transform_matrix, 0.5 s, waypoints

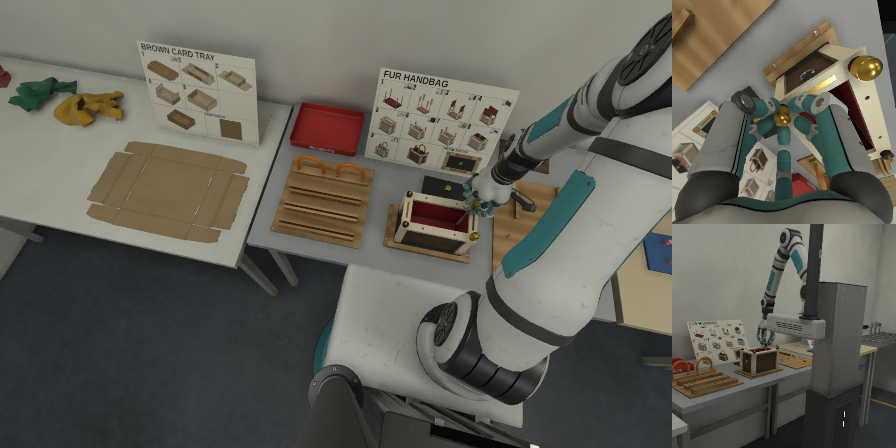R 483 -97 152, 0 0 -100, -3 100 0, 27, tips 0 -22 147, 21 -7 146, 12 17 146, -13 18 147, -21 -7 146. Base. Camera -1 200 938, 38 9 -92, 24 -97 0
matrix: -0.999 -0.034 -0.002 0.483 -0.034 0.999 0.000 -0.097 0.002 0.000 -1.000 0.152; gripper: 0.027; thumb: 0.000 -0.022 0.147; index: 0.021 -0.007 0.146; middle: 0.012 0.017 0.146; ring: -0.013 0.018 0.147; little: -0.021 -0.007 0.146
base: 0.000 0.000 0.000

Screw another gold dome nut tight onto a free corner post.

matrix: -0.746 -0.666 0.004 0.482 -0.666 0.746 0.001 -0.097 -0.004 -0.002 -1.000 0.153; little: -0.021 -0.007 0.147
